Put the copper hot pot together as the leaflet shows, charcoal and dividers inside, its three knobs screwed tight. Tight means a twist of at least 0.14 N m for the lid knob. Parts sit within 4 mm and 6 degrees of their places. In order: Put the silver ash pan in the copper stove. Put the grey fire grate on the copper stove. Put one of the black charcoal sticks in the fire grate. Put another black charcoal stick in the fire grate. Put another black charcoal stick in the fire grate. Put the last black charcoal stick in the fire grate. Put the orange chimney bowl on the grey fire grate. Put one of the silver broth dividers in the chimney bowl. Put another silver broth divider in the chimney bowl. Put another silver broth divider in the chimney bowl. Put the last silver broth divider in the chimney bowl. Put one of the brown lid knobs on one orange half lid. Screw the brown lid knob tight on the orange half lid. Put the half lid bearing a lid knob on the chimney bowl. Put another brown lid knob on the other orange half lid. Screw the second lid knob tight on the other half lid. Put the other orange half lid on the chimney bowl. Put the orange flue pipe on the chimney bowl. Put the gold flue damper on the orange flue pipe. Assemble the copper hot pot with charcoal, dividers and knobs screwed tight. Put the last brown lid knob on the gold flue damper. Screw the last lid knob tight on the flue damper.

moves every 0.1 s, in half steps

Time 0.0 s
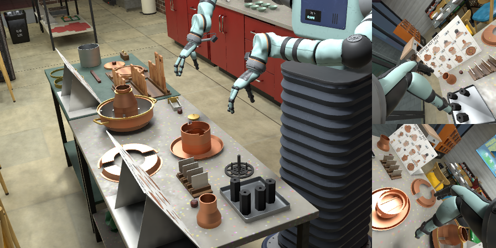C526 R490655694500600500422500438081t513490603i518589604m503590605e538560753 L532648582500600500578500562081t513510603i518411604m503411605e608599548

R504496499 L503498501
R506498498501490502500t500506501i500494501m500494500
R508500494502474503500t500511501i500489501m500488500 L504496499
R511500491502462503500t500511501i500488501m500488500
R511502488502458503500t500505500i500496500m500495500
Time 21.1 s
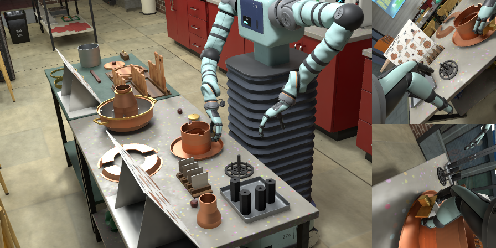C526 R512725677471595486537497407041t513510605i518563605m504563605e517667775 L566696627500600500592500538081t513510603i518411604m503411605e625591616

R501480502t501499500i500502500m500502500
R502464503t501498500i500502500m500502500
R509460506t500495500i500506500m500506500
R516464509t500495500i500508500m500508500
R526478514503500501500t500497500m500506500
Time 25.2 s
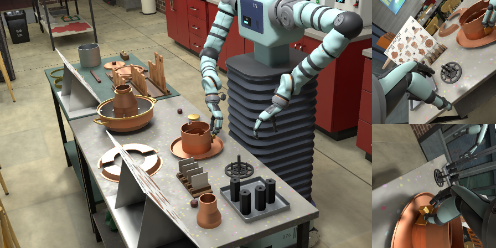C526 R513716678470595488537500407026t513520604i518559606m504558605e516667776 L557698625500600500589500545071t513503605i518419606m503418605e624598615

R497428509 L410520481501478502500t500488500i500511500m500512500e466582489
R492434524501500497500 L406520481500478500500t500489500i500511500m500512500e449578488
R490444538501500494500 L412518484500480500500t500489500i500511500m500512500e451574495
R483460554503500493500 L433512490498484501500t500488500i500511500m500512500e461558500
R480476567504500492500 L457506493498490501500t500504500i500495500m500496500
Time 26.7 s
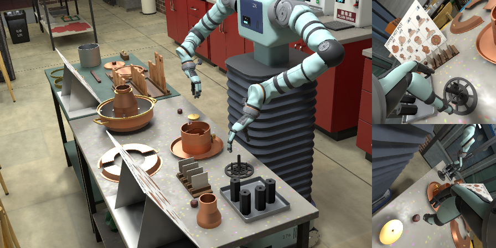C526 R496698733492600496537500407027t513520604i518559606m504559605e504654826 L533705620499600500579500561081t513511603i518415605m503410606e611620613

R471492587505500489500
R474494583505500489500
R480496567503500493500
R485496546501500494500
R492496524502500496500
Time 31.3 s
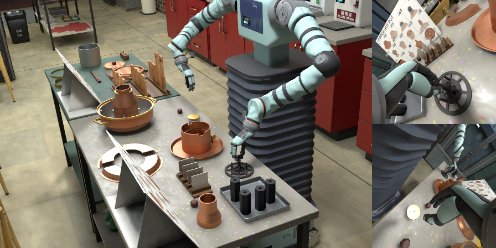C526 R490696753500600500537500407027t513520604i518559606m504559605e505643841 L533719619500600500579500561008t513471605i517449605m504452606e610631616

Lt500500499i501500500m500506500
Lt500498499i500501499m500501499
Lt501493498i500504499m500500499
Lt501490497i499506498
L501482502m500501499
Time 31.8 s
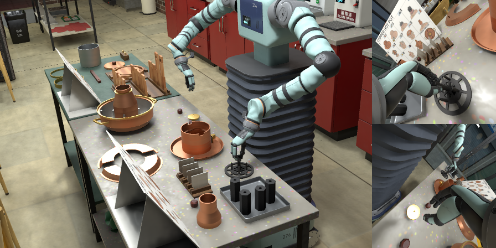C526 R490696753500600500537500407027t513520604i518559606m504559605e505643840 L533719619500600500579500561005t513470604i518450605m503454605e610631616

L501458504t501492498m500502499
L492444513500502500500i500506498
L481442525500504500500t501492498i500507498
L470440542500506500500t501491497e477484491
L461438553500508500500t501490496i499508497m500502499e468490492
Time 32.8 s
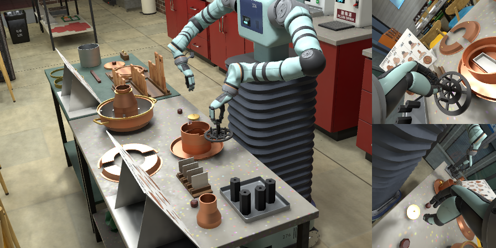C526 R490696753500600500537500407027t513520604i518559606m504559605e505643841 L515689643501600500586499551003t513469604i518450606m503456605e596627613

L444468571500512500500
L444480574500512500500e425534521
L445490573501510502500e424532527
L449500568501510502500
L455510562500510500500i499510497m501501500
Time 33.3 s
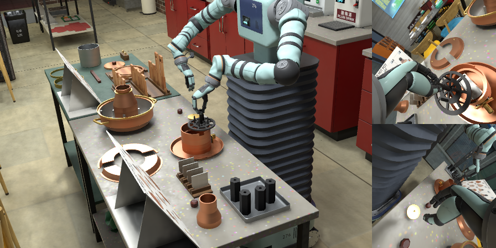C526 R490696753500600500537500407027t513520604i518559606m504559605e505643841 L499687663501600500591499542003t513469604i518450606m503456605e576637620

L464514551500508500500
L476516536501506502500
L487510521
L497502507
hold
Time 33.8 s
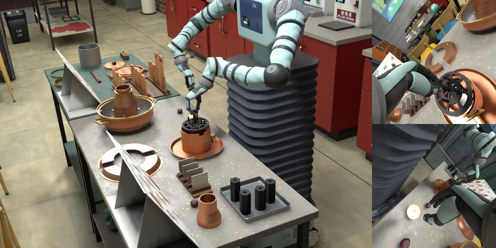C526 R490696753500600500537500407027t513520604i518559606m504559605e505643841 L494691670501600500592499539003t513469605i517450606m504456605e569642626

hold
hold
hold
hold
L502496499
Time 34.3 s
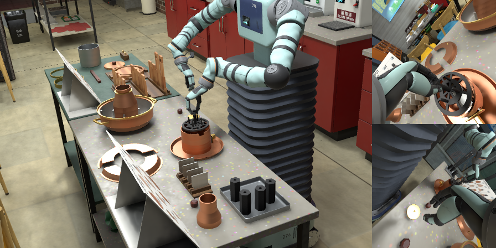C526 R490696753500600500537500407027t513520604i518559606m504559605e505643841 L494691670500600500592499539003t513469605i517450606m504456605e569642626

hold
hold
hold
L503498501
L504500499499500503500
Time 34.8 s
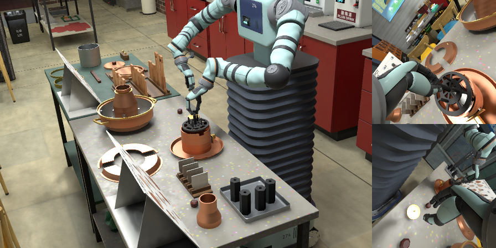C526 R490696753500600500537500407027t513520604i518559606m504559605e505643841 L494691669500600500592499539003t513469605i517450606m504456605e569642626

L504502499499500506500
L504502499499500506500
L503504501
L503504501
L503504501
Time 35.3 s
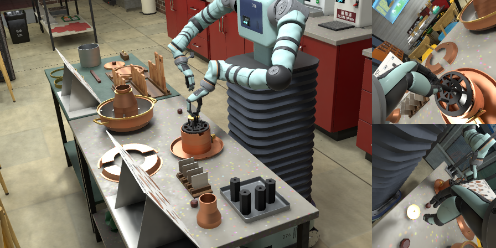C526 R490696753500600500537500407027t513520604i518559606m504559605e505643841 L494693669497600500592503539003t513469605i517450606m504456605e571643626

L500506500i500510496m500500499
L500506500
L503506501501500502500
L503506501
L503504501
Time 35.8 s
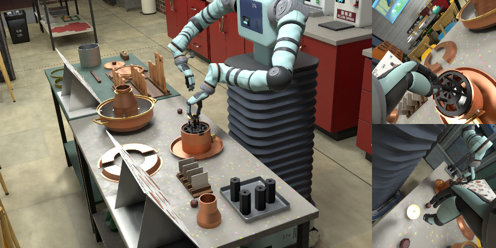C526 R490696753500600500537500407027t513520604i518559606m504559605e505643841 L494696669497600500592503539003t512469604i519451606m504455605e572645627

L503504501
L503506501t503489496m500501500
L503506501
L503504501
L503504501
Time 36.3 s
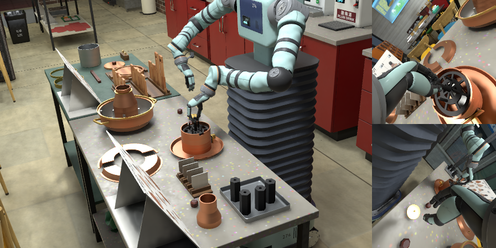C526 R490696753500600500537500407027t513520604i518559606m504559605e505643841 L494699669497600500592503539003t513469604i519451606m504455605e572646627

L500506500
L500506500
L503506501
L503504501e497498499
L503502501e496496501
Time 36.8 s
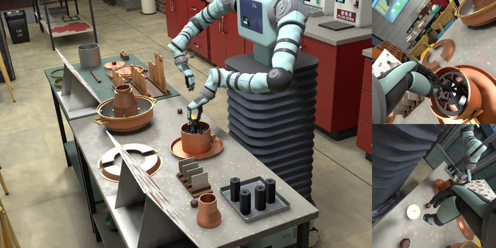C526 R490696753500600500537500407027t513520604i518559606m504559605e505643841 L494702669497600500592503539003t513469604i519451606m504455605e572646628

L502500499
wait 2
L503496501
L503494501
L503494501500498500500
L503494501500494500500
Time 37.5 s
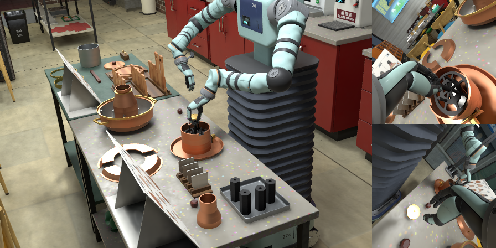C526 R490696753500600500537500407027t513520604i518559606m504559605e505643841 L494702669497600500592503539003t513469604i519451606m504455605e572646628

L503494501499490498500
L501496502497488499500
L501496502498488501500
L503498501500492500500
L503500501t503490497i498510496
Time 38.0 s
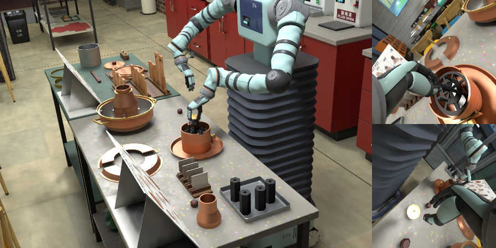C526 R490696753500600500537500407027t513520604i518559606m504559605e505643841 L494702669497600499588503547003t513469604i519451606m504455605e571649630

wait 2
Lt502495498i500505498
Lt500499500i501500500m500499500
L503496501t500501500i501499500
Lt500501500i500498500m500498500
Lt500502500i500498500m500497500
L501494502t500499500i500501500m500499500
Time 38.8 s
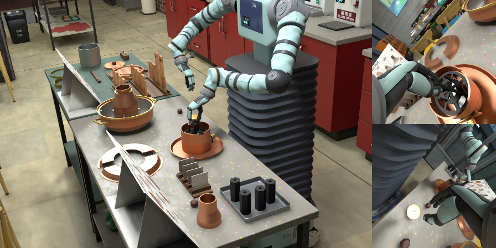C526 R490696753500600500537500407027t513520604i518559606m504559605e505643841 L494702669498600499588503548008t512471605i518448606m504453605e571649630

L503472501t500505500i500496500m500493500
L504452495t500510500i500491500m500489500
L510458472500496500500t500516500i500486500m500484500
L519474446500494500500t500515500i499486500m500485500e524468467
L526490425500494500500i499492499m500489500e540462459
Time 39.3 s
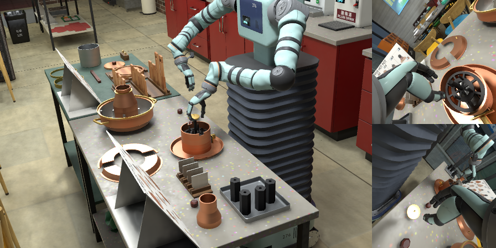C526 R490696753500600499537499407027t513520604i518559606m504559605e505643841 L497694661497600499586503550039t512486605i518433606m503435605e574644626

L531500410500492500500e550462459
L532504404500490500500i500499500e553460464
L532506404499490498500
L532506404499490498500
L533506406502490499500
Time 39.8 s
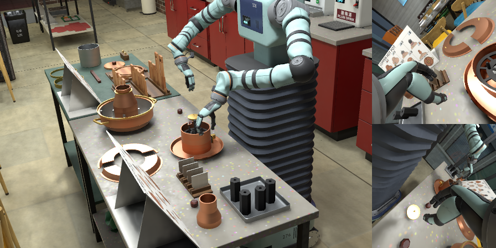C526 R490696753500600500537500407027t513520604i518559606m504559605e505643841 L505696634499600499582502558045t512489605i518431606m503432605e588633616

L533504406500490500500
L532506404500492500500
L532506404500492500500e527462487
L533504406500490500500
L531504407500490500500
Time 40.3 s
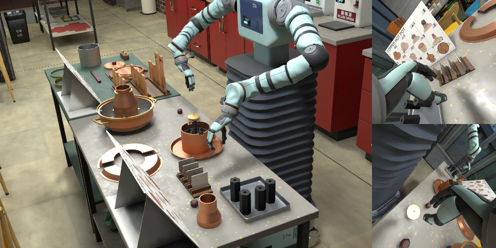C526 R490696753500600500537500407027t513520604i518559606m504559605e505643841 L513698610499600500577501564045t512489605i518431606m503431605e598623612

L530504405500490500500
L533504406500490500500
L533506406499490498500
L531506410499492498500
L530502415500492500500
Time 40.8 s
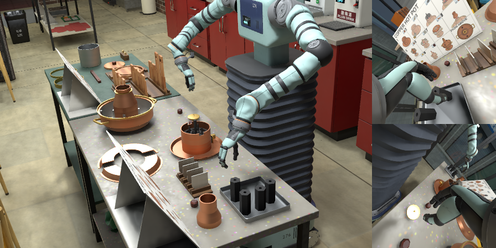C526 R490696753500600500537500407027t513520604i518559606m504559605e505643841 L522701581500600500570500571045t512489605i518431606m503431605e601619611

L523500434498492501500
L514500457
L507498478
hold
hold
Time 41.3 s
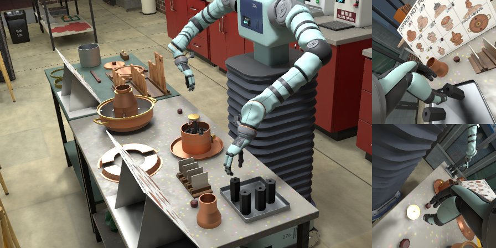C526 R490696753500600500537500407027t513520604i518559606m504559605e505643841 L525701572500600500568500573045t512489605i518431606m503431605e600618611

hold
L502498503500498500500
L502500503
L501514502
L501528502
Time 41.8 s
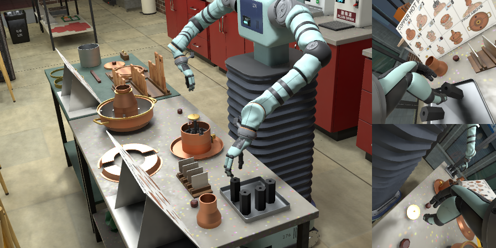C526 R490696753500600500537500407027t513520604i518559606m504559605e505643841 L525704572500600500568500573045t512489605i518431606m503431605e600620611

L501536502
L499538503499500498500t500497500i500503500m500503500
L499532503t500491500i500508500m500508500e482520505
L501522502500500500500t500488500i500512500m500512500
L502510503t500498500i500502500m500501500
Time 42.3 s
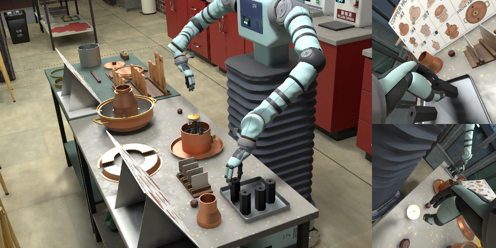C526 R490696753500600500537500407027t513520604i518559606m504559605e505643841 L525713572500600500568500573029t512482605i518440606m503440605e596626613

Lt501494499i500504499m500501500
Lt501490497i500506498m500502499
Lt501486497i500509498m500505499
Lt501488497
Lt501488497i499509498m500505499
hold
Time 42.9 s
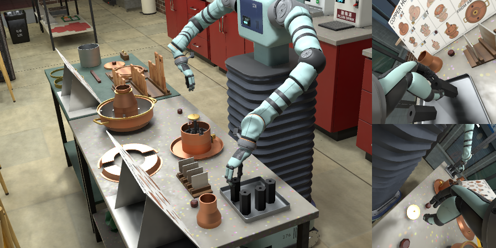C526 R490696753500600500537500407027t513520604i518559606m504559605e505643841 L525713573500600500568500573027t513480604i518440605m503439605e596626613

hold
hold
hold
L501494502
hold
hold
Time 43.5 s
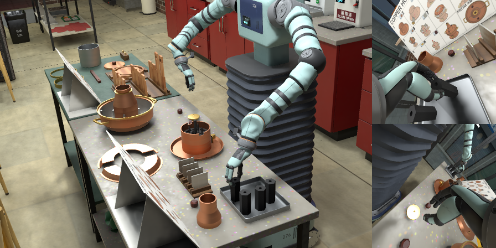C526 R490696753500600500537500407027t513520604i518559606m504559605e505643841 L525713573500600500568500573027t513480604i517440605m503440605e596626613

hold
L499470506
L498446516500504500500
L493448541500512500500
L485458568500518500500
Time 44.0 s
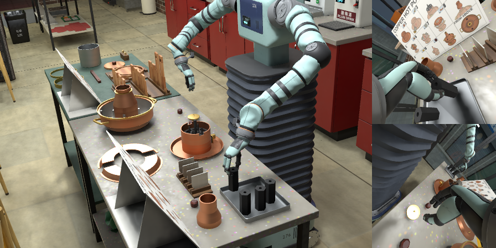C526 R490696753500600500537500407027t513520604i518559606m504559605e505643841 L524705577500600500571500571027t513480604i517440605m503440605e600621611

L480462585500524500500
L478466597500528500500
L477468602500530500500
L477466602502530499500
L477466602502530499500
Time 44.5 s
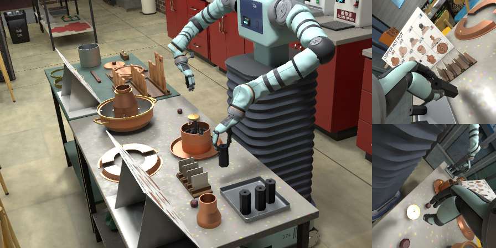C526 R490696753500600500537500407027t513520604i518559606m504559605e505643841 L517695605501600499588500548027t513480604i517440605m503440605e603616611

L477468602503530501500
L477466602503530501500
L477466602500530500500t500488497i500509498e474498498
L475468603500530500500
L477466602502530499500
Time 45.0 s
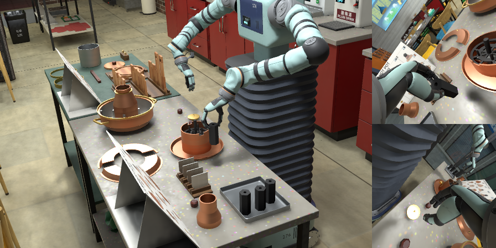C526 R490696753500600500537500407027t513520604i518559606m504559605e505643841 L511688630500600499597500524027t512480604i517440605m503440605e598616610

L479466601502530499500
L478468597500530500500
L480474585501526502500
L485480575503522501500
L487494567500518500500
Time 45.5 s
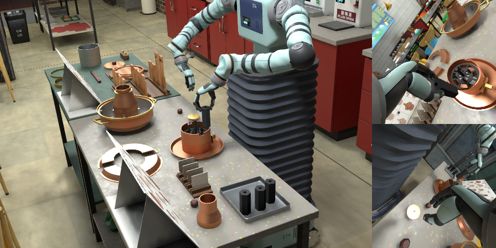C526 R490696753500600500537500407027t513520604i518559606m504559605e505643841 L505681655500600499600500498027t512480604i517440605m503440605e587620612

L487510559500516500500
L491520547503514501500
L495522535501512502500
L498512518
hold
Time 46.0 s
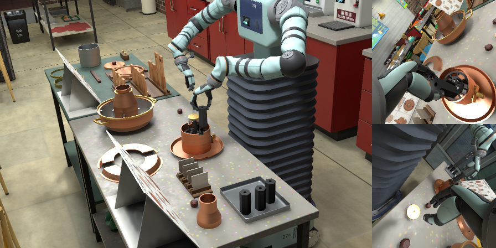C526 R490696753500600500537500407027t513520604i518559606m504559605e505643841 L502686666499600499599500487027t512480604i517440605m503440605e580628615

L503498501
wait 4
L502498499
hold
hold
hold
L500498500
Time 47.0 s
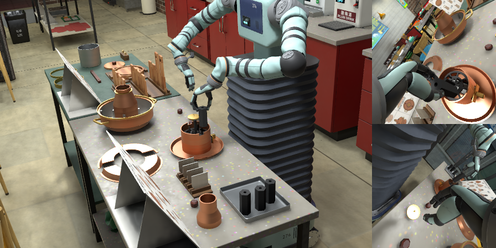C526 R490696753500600500537500407027t513520604i518559606m504559605e505643841 L502686666499600499599501487027t512480604i517440605m503440605e581628615

L497502502
L494504502
L492502503
L495504503500498500500
L498506501
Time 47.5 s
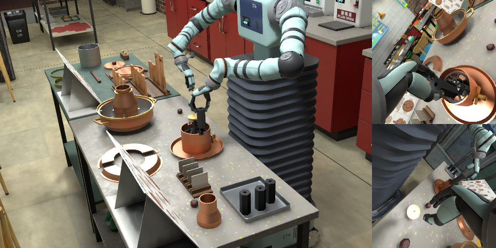C526 R490696753500600500537500407027t513520604i518559606m504559605e505643841 L500688667500600499599500488027t512480604i517440605m503440605e579629616

L503506501
L503508501
L501508502
L501506502i500509498m500505498
L503506501
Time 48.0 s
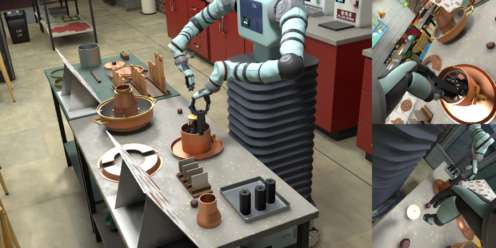C526 R490696753500600500537500407027t513520604i518559606m504559605e505643841 L500690667500600499599500488027t512480604i517440605m503440605e579631616

L503508501
L503508501
L503508501
L500508500
L500506500
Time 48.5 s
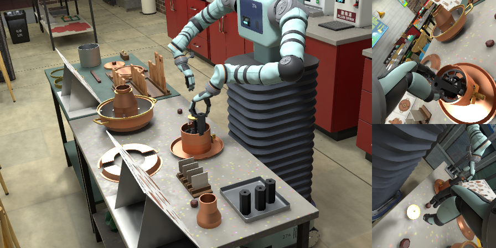C526 R490696753500600500537500407027t513520604i518559606m504559605e505643841 L500694667500600499599500488027t512480604i518440605m503440605e579633617

L503506501
L503508501
L501506502
L501504502
L503504501
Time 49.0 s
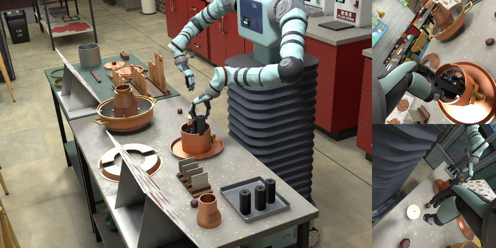C526 R490696753500600500537500407027t513520604i518559606m504559605e505643841 L500696667499600499599500488027t512480604i518440605m503440605e579635618

hold
hold
L503498501t501490498i500507499m500504499
Lt500496500i500503500m500502500
Lt500501500i500499500m500499500
Lt500501500i500499500m500499500
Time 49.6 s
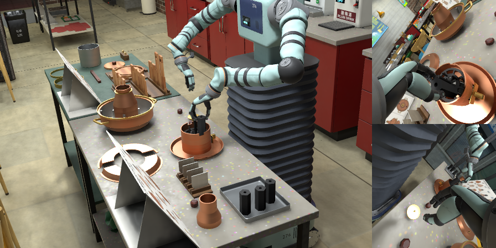C526 R490696753500600500537500407027t513520604i518559606m504559605e505643841 L501696667499600499599500488030t512482604i518439605m503439605e580635618

Li500499500m500499500
L503492501t500499500i500501500m500501500e493490497
L502472499t500502500i500498500m500498500
L502454496500498500500t500509500i500493500m500493500
L511452481499490498500t501509500i500492500
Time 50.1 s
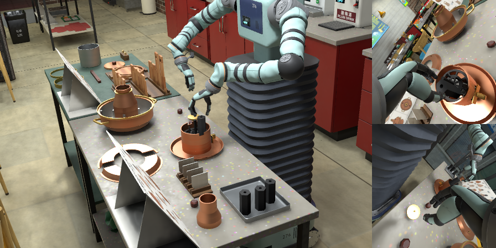C526 R490696753500600500537500407027t513520604i518559606m504559605e505643841 L501690666500600499599500490039t512486604i518435605m503434605e579631616

L521462467500482500500t501506500i500495500
L526476456500478500500
L530490448500474500500
L533500442500470500500
L536506435500466500500
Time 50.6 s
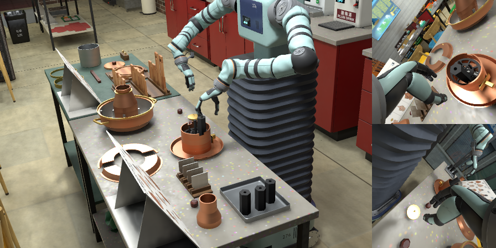C526 R490696753500600500537500407027t513520604i518559606m504559605e505643841 L509687651500600499599500515046t513490604i518432605m503431605e589625613

L541510424500462500500
L546512418500458500500
L549512414499456498500
L549512414499454498500
L549512414498454501500e535476498
